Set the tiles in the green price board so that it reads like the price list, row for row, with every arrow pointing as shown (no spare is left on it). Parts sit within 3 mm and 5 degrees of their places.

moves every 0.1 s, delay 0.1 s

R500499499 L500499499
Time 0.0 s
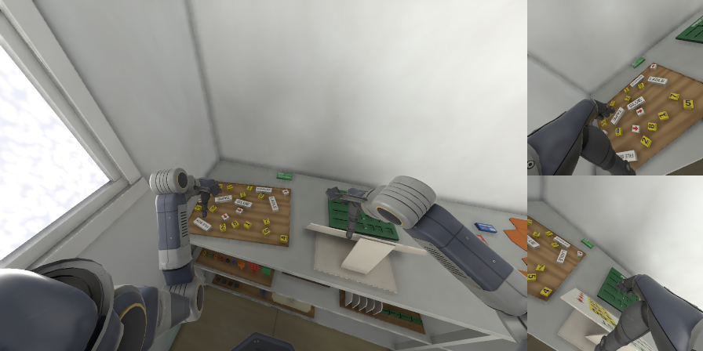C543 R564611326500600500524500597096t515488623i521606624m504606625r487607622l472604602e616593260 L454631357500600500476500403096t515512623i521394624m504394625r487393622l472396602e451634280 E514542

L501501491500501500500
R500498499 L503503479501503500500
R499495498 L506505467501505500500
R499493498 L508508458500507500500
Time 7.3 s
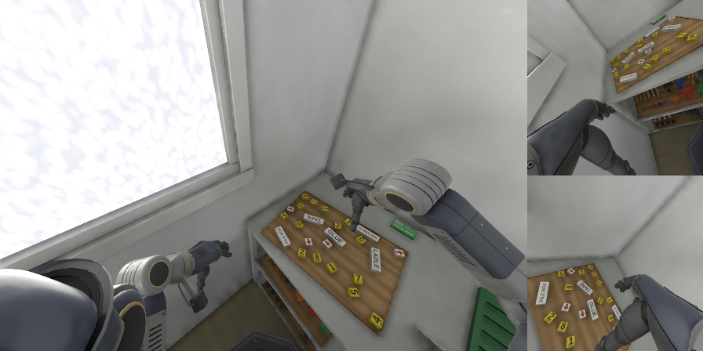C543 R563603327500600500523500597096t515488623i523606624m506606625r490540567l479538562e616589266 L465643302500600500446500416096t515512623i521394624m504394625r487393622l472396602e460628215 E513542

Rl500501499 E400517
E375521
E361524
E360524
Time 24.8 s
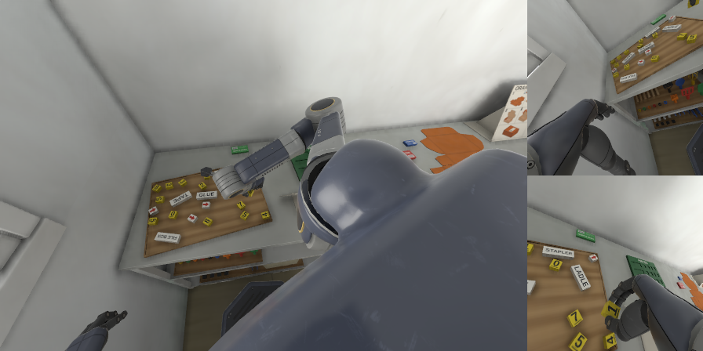C553 R491644343499600500541501591021t516530624i524566625m506565625r490542556l478541551e544571350 L421640235500600500546500411096t515512623i521394624m504394625r487393622l472396602e493625188 E453552

R556500523500515499500t501519494r499502499
R556499524501515499500t501520493i499490497m500490496e551484476
R556499524501515500500t502523492i498489497m500489496r500501500e546481473
R556499523500515500500e542483471
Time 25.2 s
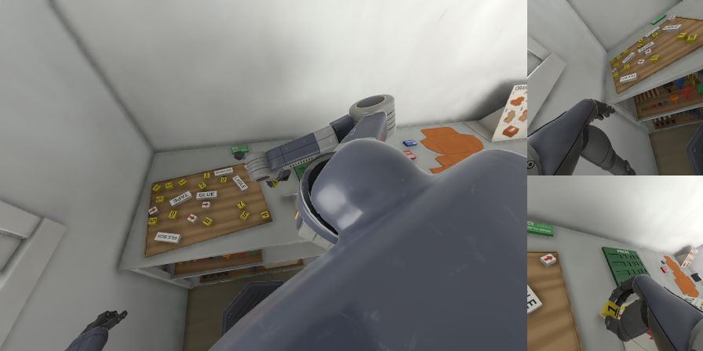C553 R516644354499600500561500579021t515530623i524566625m506565625r490543556l478542551e568565341 L420640235500600500546500411096t515512623i521394624m504394625r487393622l472396602e492625188 E453552

R556499523500515499500t502524492e535484471
R556499524500515499500m499488495e529485472
R555499523500515500500e526487472
R555498523501515500500t501522492m499489495e520492475
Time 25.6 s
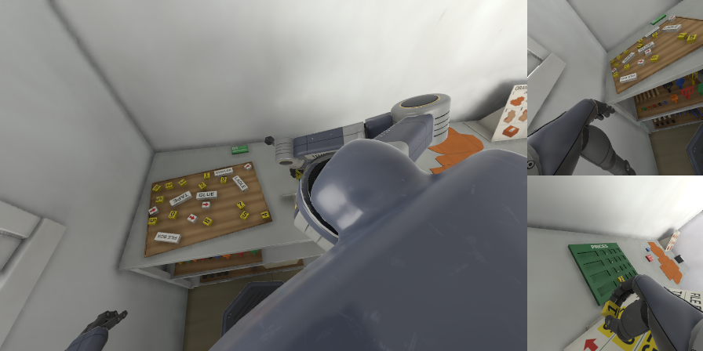C553 R540644365500600499577501563021t516530624i523566625m506565625r490543556l478542551e584557329 L420640236500600500546500411096t515512623i521394624m504394625r487393622l472396602e492625188 E453552

R555498523501515500500t501521493i499489497e515495479
R555499523500515500500e512495483
R556499524500515499500e508497488
R555500524501515499500t501520493i499490497m500490496e506502491
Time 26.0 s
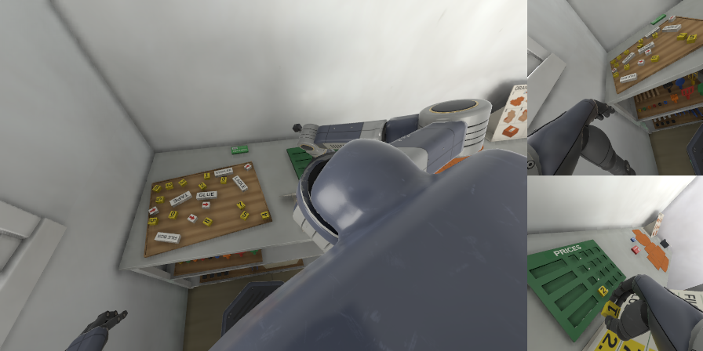C553 R565644375499600499590501544021t515530624i523566625m506565625r490543556l478542551e591555319 L420640236500600500546500411096t515512623i521394624m504394625r487393622l472396602e492625188 E453552

R554504523501514500500e503507496
R551510521500513500500e500511501
R540527516500511499500e496523507 Le500500500
R526542511501507499500t501521493e494533509
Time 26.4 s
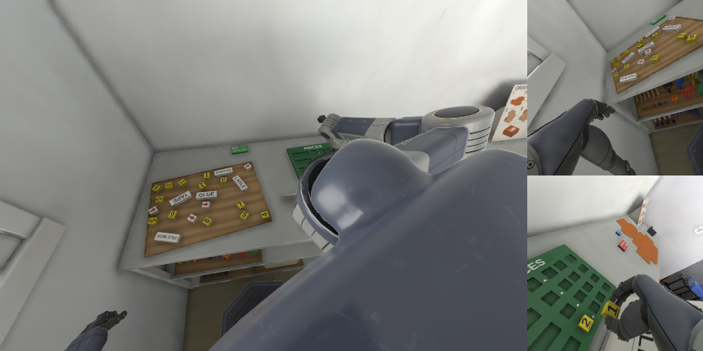C553 R588647385499600500597501525021t515530624i523566625m506565625r490543556l478542551e592556317 L420640235500600500546500411096t515512623i521394624m504394625r487393622l472396602e492625188 E453552

R512544505501503499500e492530509 Le501498500
R503537500e492524508
R498523499
R498513498
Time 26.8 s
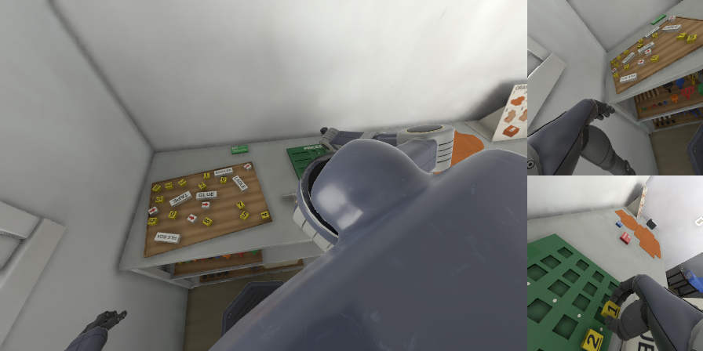C553 R593665387500600500598500520021t515530624i523566625m506565625r490543556l478542551e589569320 L420640235500600500546500411096t515512623i521394624m504394625r487393622l472396602e492625188 E453552

R499507499500500500500
R499504499
hold
hold
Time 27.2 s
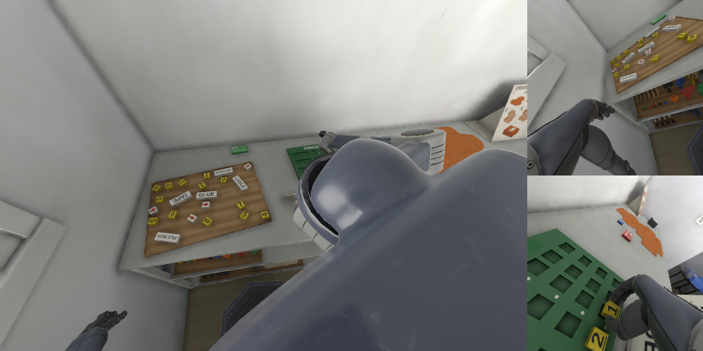C553 R593668387500600500598500520021t515530624i523566625m506565625r490543556l478542551e588572321 L420640235500600500546500411096t515512623i521394624m504394625r487393622l472396602e492625188 E453552

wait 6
R499499498
hold
R500499499
hold
hold
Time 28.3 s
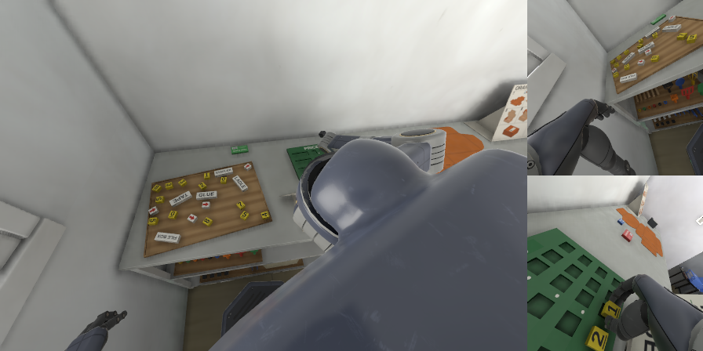C553 R592668387500600500598500520021t515530624i523566625m506565625r490543556l478542551e588572321 L420640235500600500546500411096t515512623i521394624m504394625r487393622l472396602e492625188 E453552

R499502500500499500500
R499504501500497500500
R499505500
R500504499
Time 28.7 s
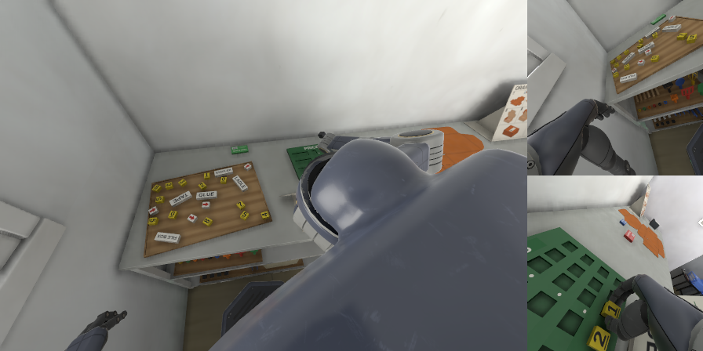C553 R592669388500600500597500523021t515530624i523566625m506565625r490543556l478542551e588573321 L420640235500600500546500411096t515512623i521394624m504394625r487393622l472396602e492625188 E453552

R500504499
R500503499
R500502499
hold
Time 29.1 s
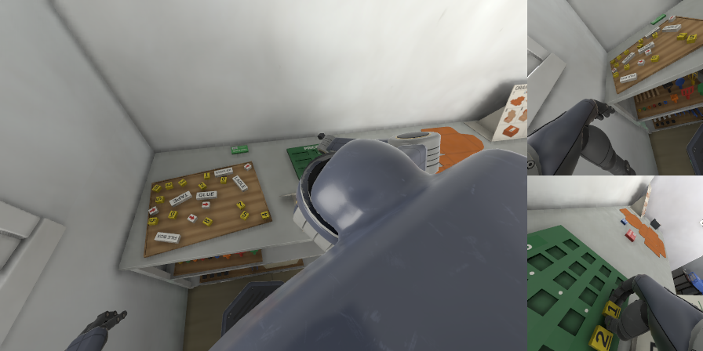C553 R592671388500600500597500523021t515530624i523566625m506565625r490543556l478542551e588574322 L420640235500600500546500411096t515512623i521394624m504394625r487393622l472396602e492625188 E453552

hold
R500500499t500511497i500495499m500495498
R500499499t500499500i500499500m500499500
Rt500498500i500502500m500501500
Rt500498500i500503500m500503500
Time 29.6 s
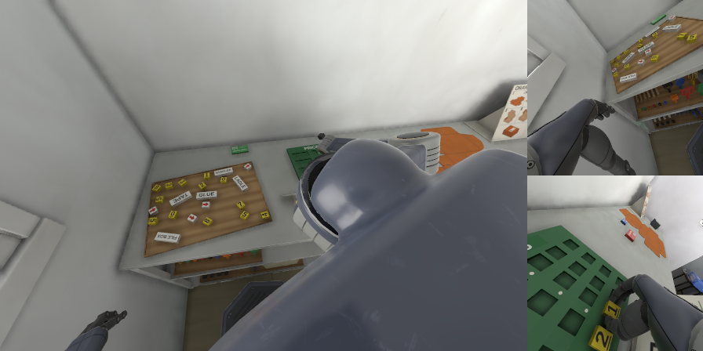C553 R592671388500600500597500523022t515529624i523566625m506566625r490543556l478542551e588574322 L420640236500600500546500411096t515512623i521394624m504394625r487393622l472396602e492625188 E453552

R499498499t500498500i500503500
R499495499
R500491499t500497500r500499502l500499501
R500489498r500500504l501498505
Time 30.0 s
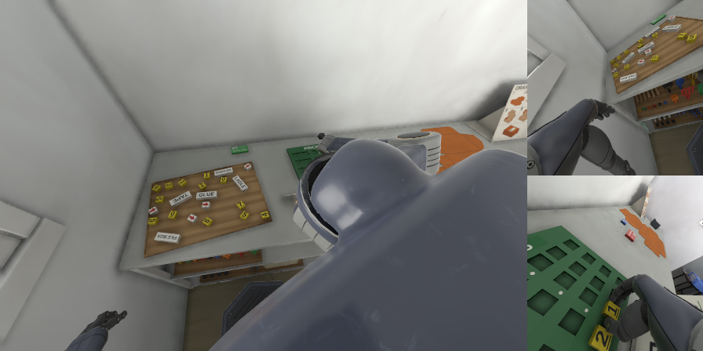C553 R592670388500600500597500523028t515526624i523569625m506569625r490543556l478542551e588574321 L420640235500600500546500411096t515512623i521394624m504394625r487393622l472396602e492625188 E453552

R500492499m500501500r500499505l500499503
Rr500497505l501498505
Rr500497504l500499504
R499499499r500498503l501499504
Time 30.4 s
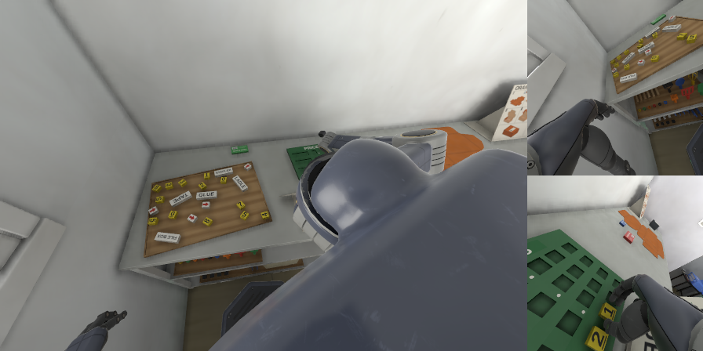C553 R592668388500600500597500523030t515524624i523569625m506569625r490541561l478540555e589572321 L420640235500600500546500411096t515512623i521394624m504394625r487393622l472396602e492625188 E453552

Rr500500502
R498497498501499500500t500495500i500505500m500505500r500500502
R487490496501496500500t500492500i500509500m500508500l500500501e502489500
R472483493500493500500r500500501
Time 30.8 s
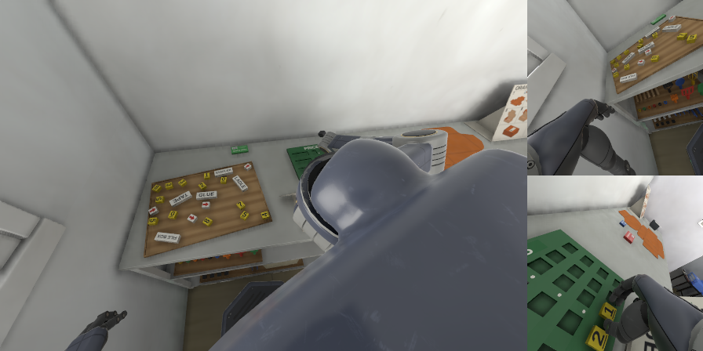C553 R592667388500600500597500523032t515523624i523570625m506571625r490540565l479539559e589572320 L420640235500600500546500411096t515512623i521394624m504394625r487393622l472396602e492625188 E453552

R457483490500489500500
R446487488500486500500
R441491487500484500500e493494510
R440494487500484500500e489494515
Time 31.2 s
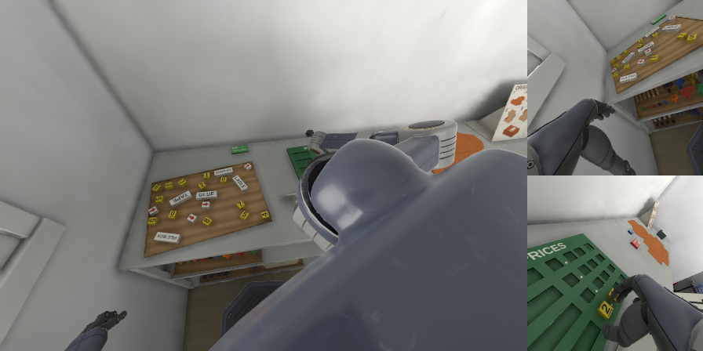C553 R575661384500600501592500538046t515517624i523578625m506578625r490540565l478539560e589566321 L420640235500600500546500411096t515512623i521394624m504394625r487393622l472396602e492625188 E453552

R441496486499484500500e486499517
R441496486499484500500e484502518
R441497487500484501500e481505519
R441498486500484501500e478507520
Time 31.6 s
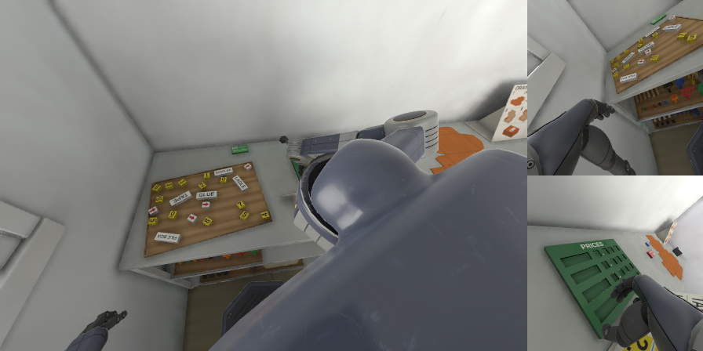C553 R549659379500600500580500560047t515516624i523578625m506578625r490540565l478539560e583566329 L420640235500600500546500411096t515512623i521394624m504394625r487393622l472396602e492625188 E453552

R441499486500484500500e474507522
R441500486500484500500e469508523
R440500487500484500500e466510522
R441500487500484500500e464511520
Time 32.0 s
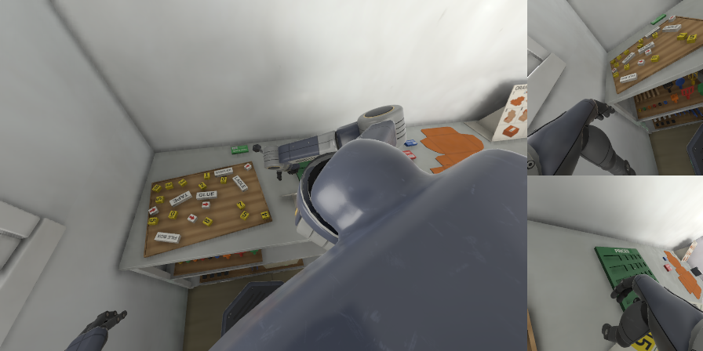C553 R523659373500600500564500577047t515516624i523578625m506578625r490540565l478539560e572569338 L420640235500600500546500411096t515512623i521394624m504394625r487393622l472396602e492625188 E453552

R441500486500484501500e462509518
R441501486500484501500e459509516
R441502486500484500500e456509514
R441502486500484500500e456509511
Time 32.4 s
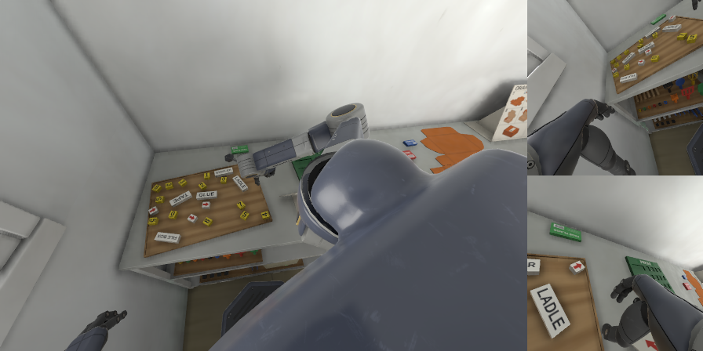C553 R497659368500600500543500590047t515516624i523578625m506578625r490540565l478539560e555573347 L420640236500600500546500411096t515512623i521394624m504394625r487393622l472396602e492625188 E453552

R441502486500484501500e456509507
R441503486500484501500e455508504
R442504487501484500500e454506502
R442505486501484500500e455506499
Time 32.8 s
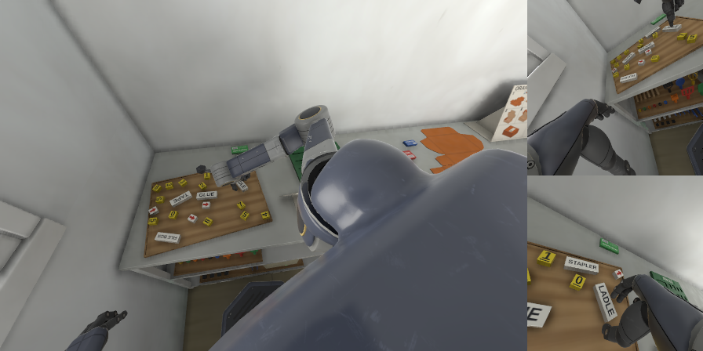C553 R471661362500600500520500598047t515516624i523578625m506578625r490540565l478539560e535577350 L421640235500600500546500411096t515512623i521394624m504394625r487393622l472396602e493625188 E453552

R443505487500485501500e457505496
R446507488500486501500
R458509490500488501500
R471509492500492501500
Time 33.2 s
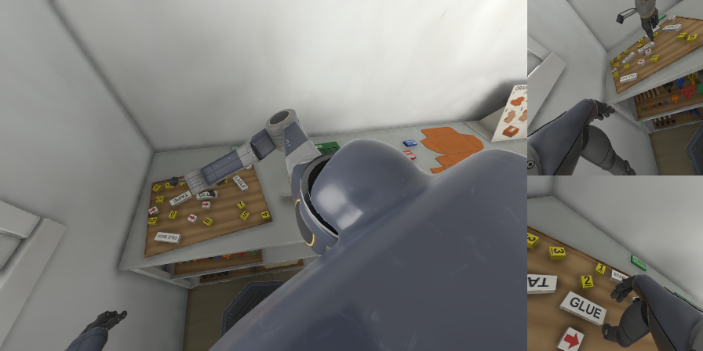C553 R446663357500600500497500600047t515516624i523578625m506578625r490540565l478539560e516580349 L421640235500600500546500411096t515512623i521394624m504394625r487393622l472396602e493625188 E453552

R486506496500496501500
R497504499
hold
hold
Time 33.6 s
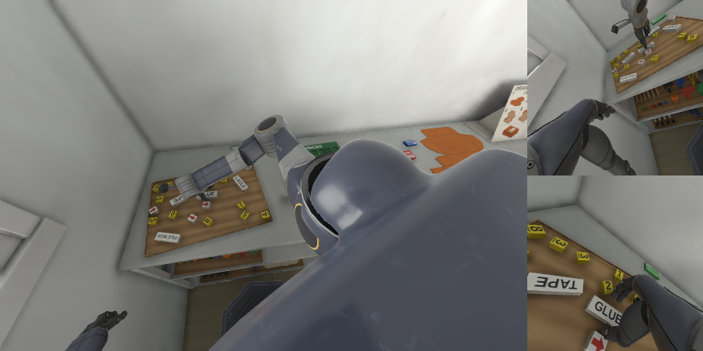C553 R438667355500600500489500599047t515516624i523578625m506578625r490540565l478539560e510582347 L421640235500600500546500411096t515512623i521394624m504394625r487393622l472396602e493625188 E453552

hold
R501507499501500500500t500504500i500496500m500497500
R501514499501500499500t500512500i500488500m500489500e493506496
R501511499m500489500
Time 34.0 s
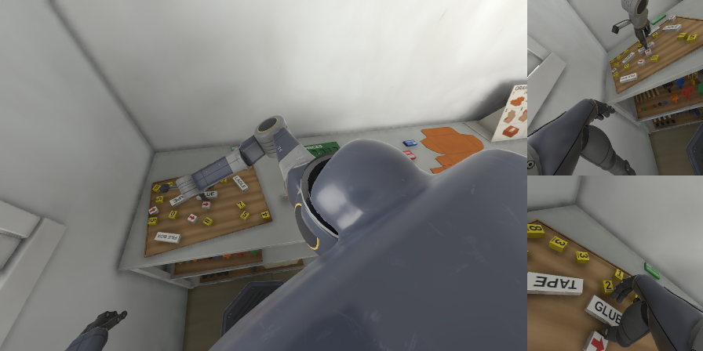C553 R438668356499600500489500599045t515517624i523578625m506577625r490540565l478539560e510583346 L421640235500600500546500411096t515512623i521394624m504394625r487393622l472396602e493625188 E453552

Rt500503500i500499500m500499500
R501500499t501514497i499495499m500495498r500501498l501500498
Rt503527490i499488496m499489495r500500497
R500497499t504535485i498481494m499483493l501500497
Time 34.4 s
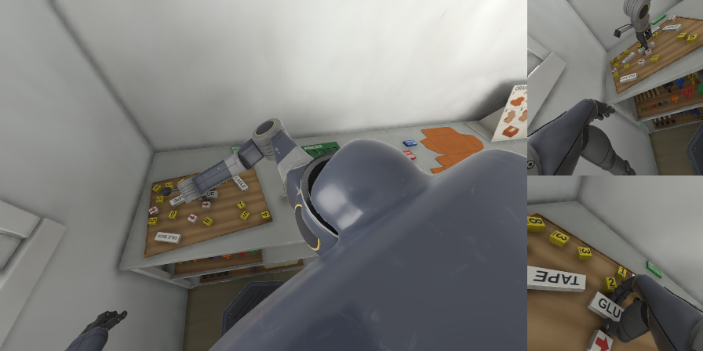C553 R438671356500600500489500599028t515527624i523570625m506570625r490540565l479539559e509584346 L421640235500600500546500411096t515512623i521394624m504394625r487393622l472396602e493625188 E453552

R500493500t504532486r500500497
R500486500i498481494m499482493r500500497l501500497
R503482500t503531487
R516481502t503529489i498482495m500484495r500500497l500500498e516487508
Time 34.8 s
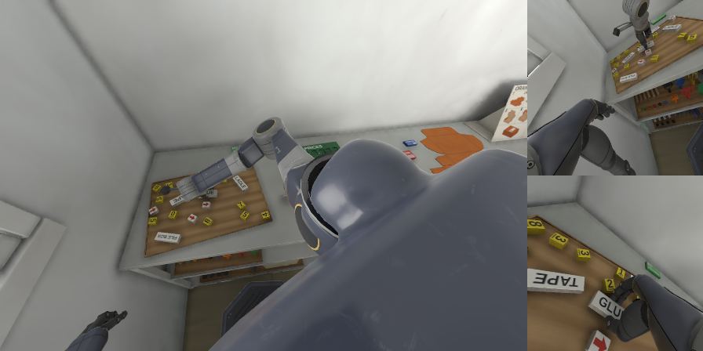C553 R438668356500600500489500599024t516530623i523569625m506569624r490540561l479539556e509583346 L421640235500600500546500411096t515512623i521394624m504394625r487393622l472396602e493625188 E453552

R531482505t502526490i499484495m500486495l500500498e530484511
R545486509500499500500t502523492i499487497m500488496r500501497l500500498e543484511
R554490511t501520493i499489497m500490496l500501498e551485508
R557493511500499500500t501517495i499491498m500491497e554484504
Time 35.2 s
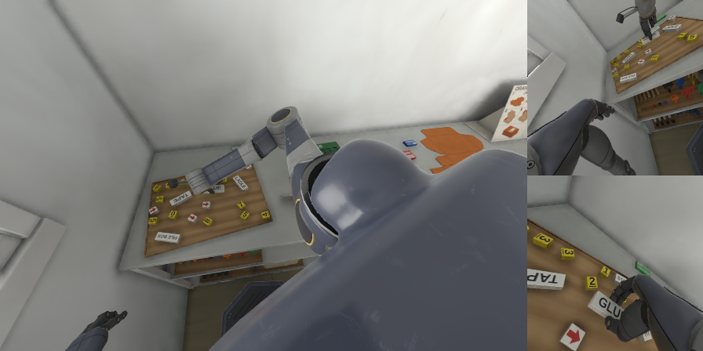C553 R450661358500600501489500599024t515529624i524568625m506568625r490540558l479539553e522577350 L421640235500600500546500411096t515512623i521394624m504394625r487393622l472396602e493625188 E453552

R556495511500499500500t500515496m500492498r499501499l500501499e554485499
R556497511500499500500l500501499e555485494
R556497511500498500500i499492498r500502499e554481490
R556498511t501516495l500501499e550481486
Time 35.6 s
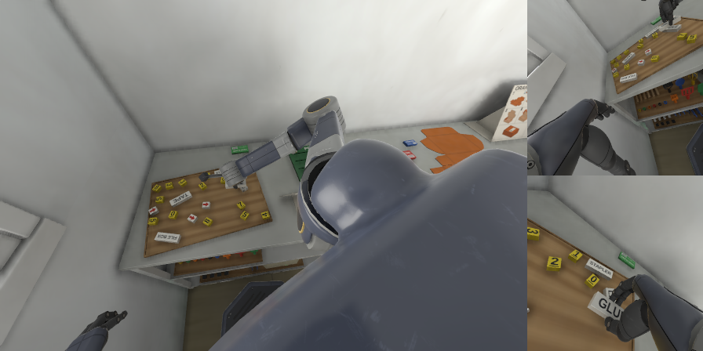C553 R475659363500600501487499599025t515528624i524568625m506568625r490541557l478541552e546570350 L421640235500600500546500411096t515512623i521394624m504394625r487393622l472396602e493625188 E453552

R556498511500499499500e548482482
R556499510e553490474
R556499511500499500500t502518495i499491498m499491497r499501500e550492469
R556499511500499500500t502520494m499491496e543485469
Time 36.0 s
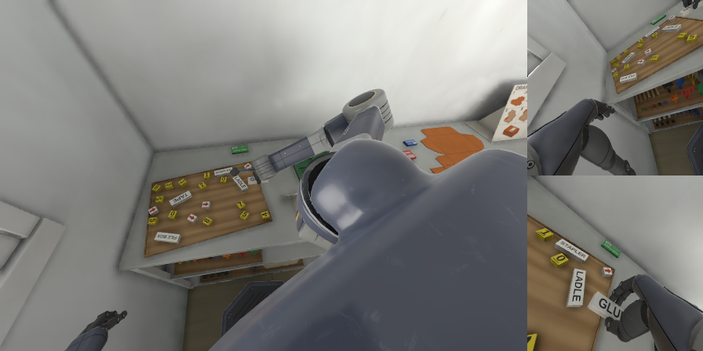C553 R499658368500600500485500599025t515528624i523568625m506568625r490542556l478542551e568563341 L421640235500600500546500411096t515512623i521394624m504394625r487393622l472396602e492625188 E453552

R556500511500499500500i499490497e534480471
R556501511500499500500e529482471
R556502511500499500500e525482472
R556502511500499500500t502521493m500490497e519485475
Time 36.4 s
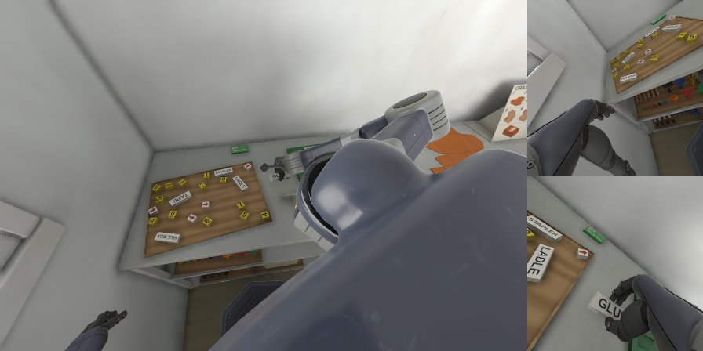C553 R523659374500600500483500599025t515528624i523568625m506568625r490543556l478542551e584556328 L420640236500600500546500411096t515512623i521394624m504394625r487393622l472396602e492625188 E453552

R556503511t503522492e516489477
R555504510500499500500i499489497m500490496e513493480
R552506510500498500500m500489496e510497484
R541509508e506503491
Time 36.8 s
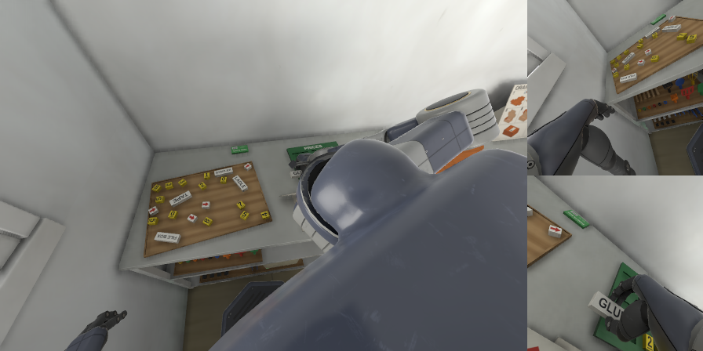C553 R548661378500600500482500598025t515529624i524568625m506568625r490543556l478542551e591551318 L420640236500600500546500411096t515512623i521394624m504394625r487393622l472396602e492625188 E453552

R529511505
R515511502
R504509500
R499506499
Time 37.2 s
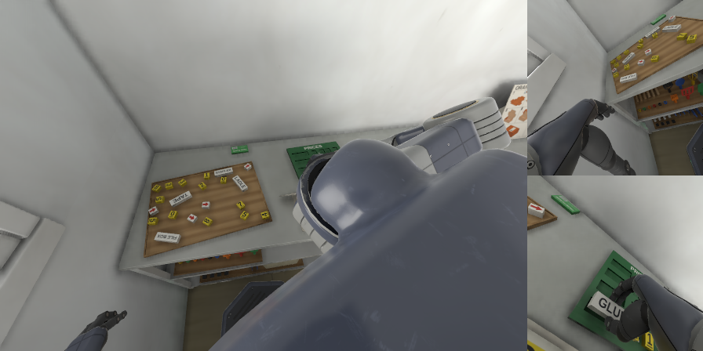C553 R562666381500600500480500598025t515528623i524568625m507568625r490543556l478542551e593554315 L420640235500600500546500411096t515512623i521394624m504394625r487393622l472396602e492625188 E453552

R499503500
R500501500
R499500499
hold
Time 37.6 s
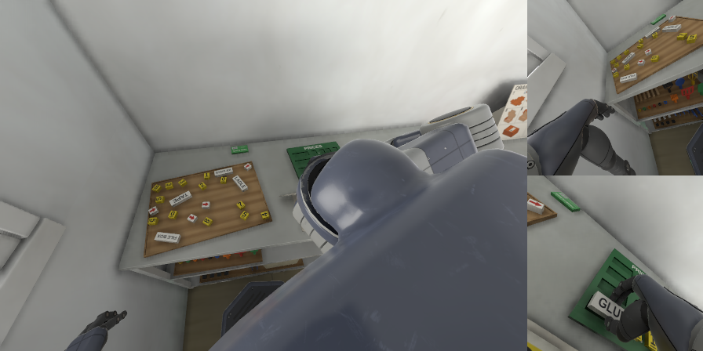C553 R562668381500600500480500598025t515528623i524568625m507568625r490543556l478542551e594556315 L420640235500600500546500411096t515512623i521394624m504394625r487393622l472396602e492625188 E453552

hold
hold
R500501499
R500504498500499500500
R500505498
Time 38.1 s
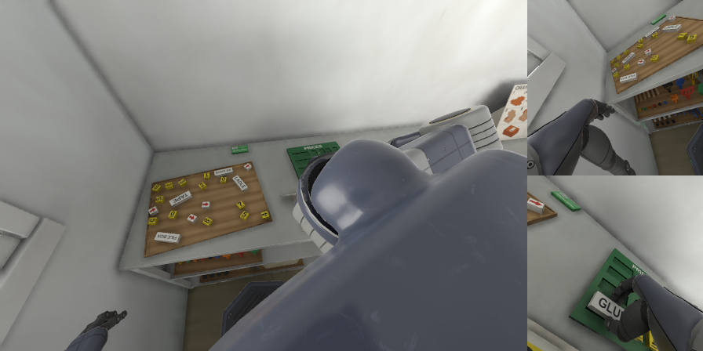C553 R562669381500600500480500598025t515528623i524568625m507568625r490543556l478542551e594556315 L420640235500600500546500411096t515512623i521394624m504394625r487393622l472396602e492625188 E453552

R500504499
R500504500
R499503499
R499501499
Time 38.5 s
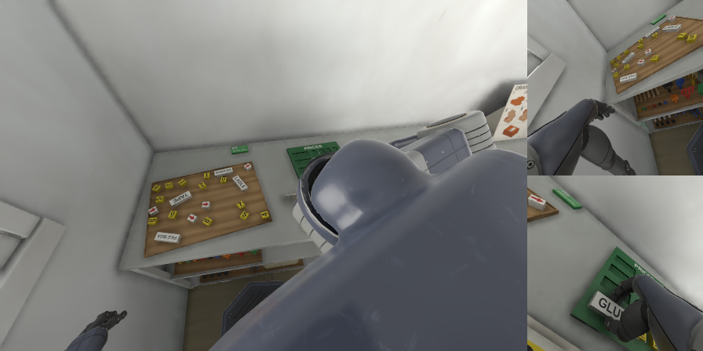C553 R562671381500600500480500598025t515528623i524568625m507568625r490543556l478542551e594559315 L420640235500600500546500411096t515512623i521394624m504394625r487393622l472396602e492625188 E453552

R500500499
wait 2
Rt501511497i499494498m499494498
R500499499t499500500i500499500m500499500
Rt500499500i500502500m500502500
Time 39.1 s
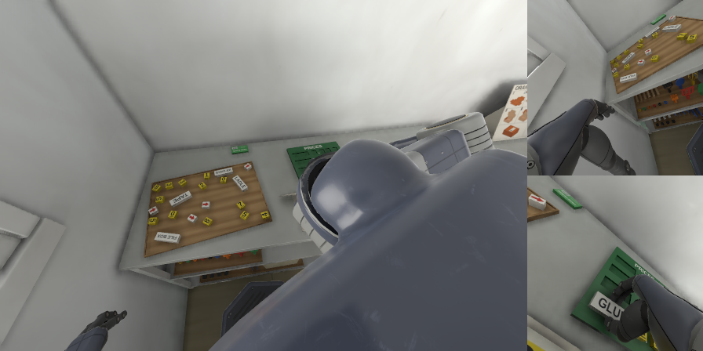C553 R562671381500600500480500598025t515528624i524568625m507568625r490543556l478542551e594559315 L420640236500600500546500411096t515512623i521394624m504394625r487393622l472396602e492625188 E453552

Rt500498500i500503500m500503500
R499497499t500497500i500504500m500504500
R498494499t500493500i500507500m500506500r500499502l500499501
R495485498t500493500i500505500r500500504l501497503
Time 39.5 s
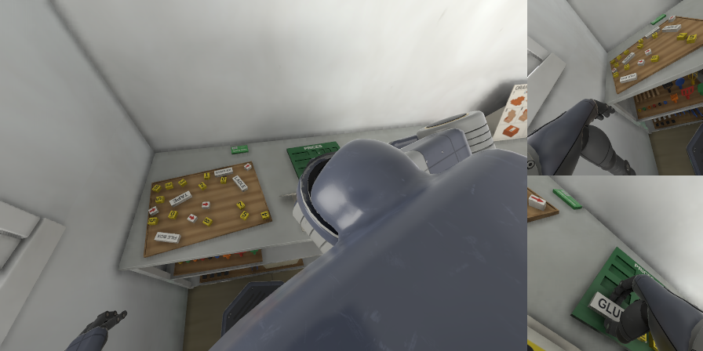C553 R562670381500600500480500598032t515524624i524572625m507572625r490543556l478542551e594559315 L420640235500600500546500411096t515512623i521394624m504394625r487393622l472396602e492625188 E453552

R488477496501499500500r500499504l501498505
R469478491501497500500r501497504
R451484486500496500500r500498504l500500502e492490511
R442489485500496500500r500499504l500500502e488497518
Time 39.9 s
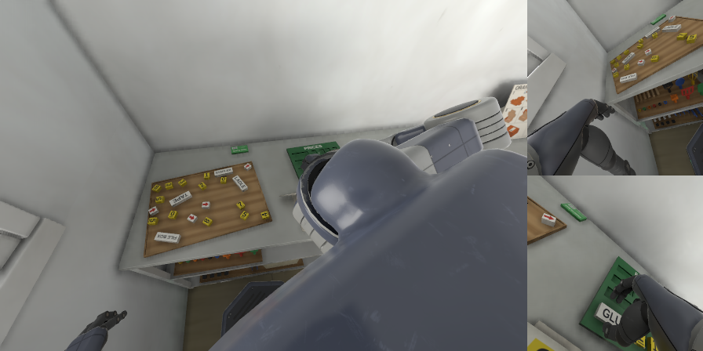C553 R552662379500600501477499597042t515519624i524576625m507576625r490541561l479539556e593553315 L420640235500600500546500411096t515512623i521394624m504394625r487393622l472396602e492625188 E453552

R440493485500496500500r500501503
R439495484500495500500r500500502l501500502
R440496483500495500500r500500502
R441497483500495500500l500500502e475513529
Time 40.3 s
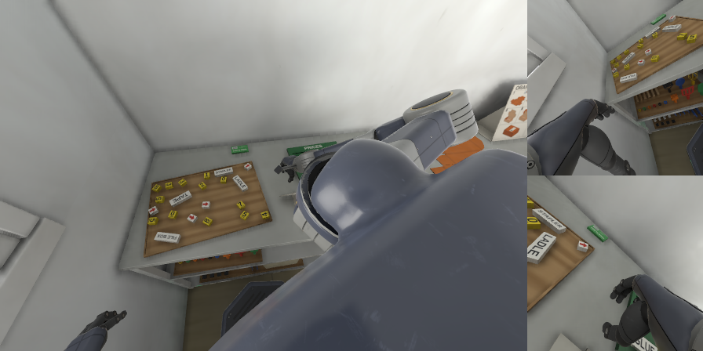C553 R526659372500600501470499595043t515518624i524576625m507576625r490541565l479539558e588554323 L420639235500600500546500411096t515512623i521394624m504394625r487393622l472396602e492625188 E453552

R440498483500495500500l500500502e469513532
R439498484500495500500e465516531
R440498484500495500500e461517529
R440499484500495500500e457518527
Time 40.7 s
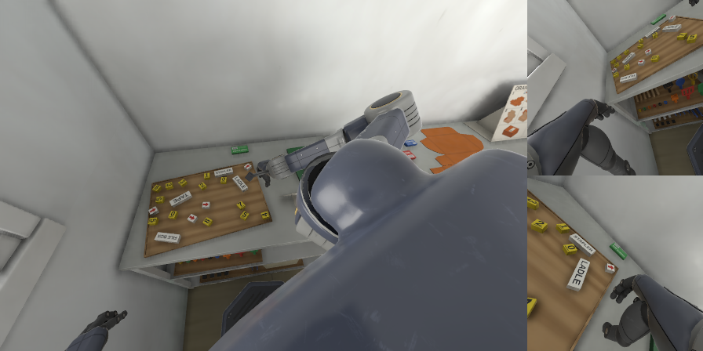C553 R500659366500600500463500593043t515518624i524576625m507576625r490541566l479539560e575560337 L420640236500600500546500411096t515512623i521394624m504394625r487393622l472396602e492625188 E453552

R440499483500496500500e455519524
R441499483500496500500e451516521
R441500484500495501500e449516516
R440500484500495501500e447515512
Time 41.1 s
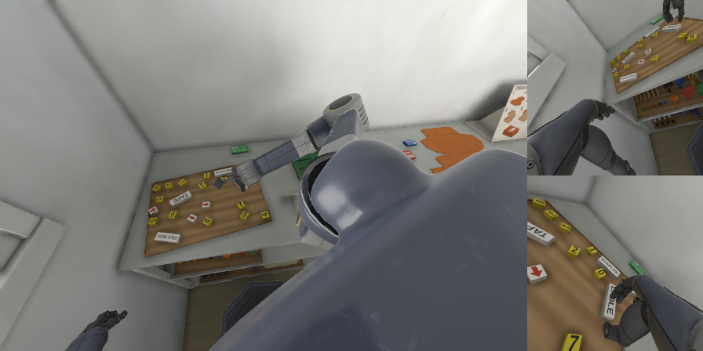C553 R474659359501600500457500590043t515518624i524576625m507576625r490541566l479539560e555568347 L421640235500600500546500411096t515512623i521394624m504394625r487393622l472396602e492625188 E453552

R441500483500495500500e444513508
R441501483501495500500e445511504
R440502483501495500500e445512499
R440502484500495501500e446511494
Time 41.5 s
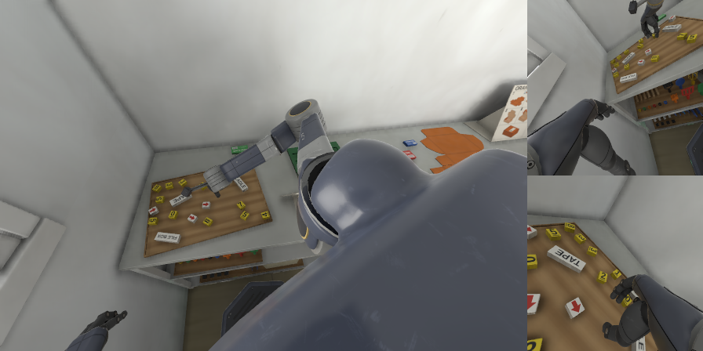C553 R448660352501600500450500587043t515518624i524576625m507576625r490541566l479539560e531573351 L421640235500600500546500411096t515512623i521394624m504394625r487393622l472396602e493625188 E453552

R441502484500495501500e447509490
R441502484501496501500e448508486
R441502483500496500500e447508481
R441503484500495500500e449507477
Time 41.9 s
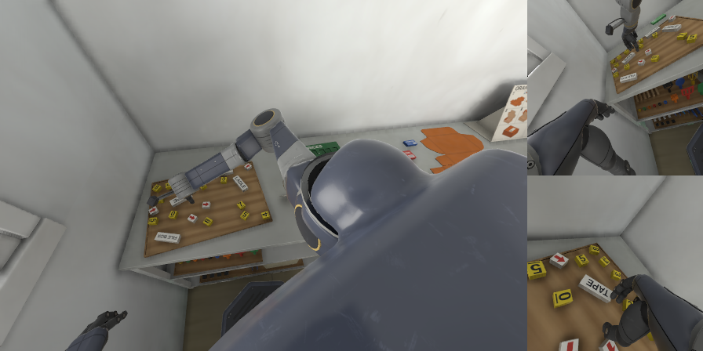C553 R421661346500600500445500583043t515518624i524576625m507576625r490541566l479539560e508578347 L421640235500600500546500411096t515512623i521394624m504394625r487393622l472396602e493625188 E453552

R441504484501495501500e451507472
R442505484501495501500e452509466
R446506485500495501500e455511462
R458508489e465510464
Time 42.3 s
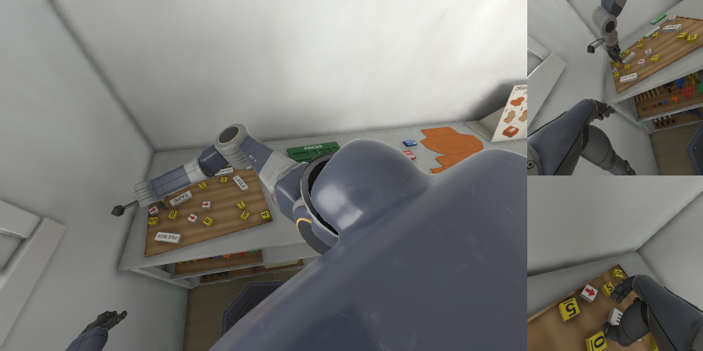C553 R396664339501600500439501579043t515518624i524576625m507576625r490541566l479539560e486581335 L421640235500600500546500411096t515512623i521394624m504394625r487393622l472396602e493625188 E453552

R471509493501498501500
R486507497
R497503499
R501501501
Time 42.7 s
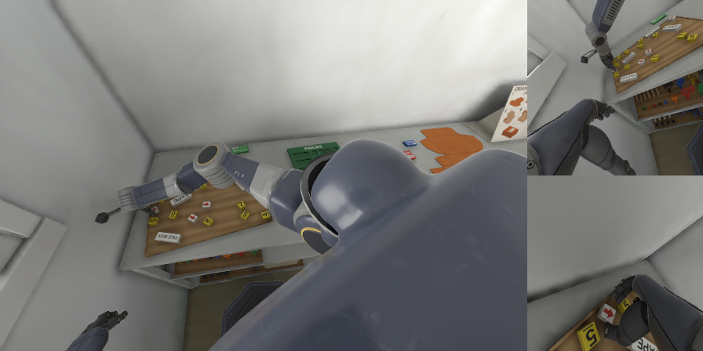C553 R385667336501600500437500577043t515518624i524576625m507576625r490541566l479539560e475585322 L421640235500600500546500411096t515512623i521394624m504394625r487393622l472396602e494625188 E453552

hold
hold
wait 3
R502499500
hold
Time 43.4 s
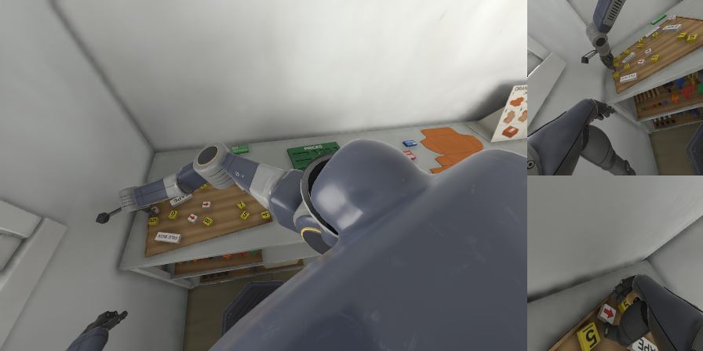C553 R385668336500600501437500577043t515518624i524576625m507576625r490541566l479539560e474585322 L421640235500600500546500411096t515512623i521394624m504394625r487393622l472396602e493625188 E453552

R502499500
hold
hold
R501506500t500503500i500496500m500496500
R501511499499499500500t500511500i500489500m500489500
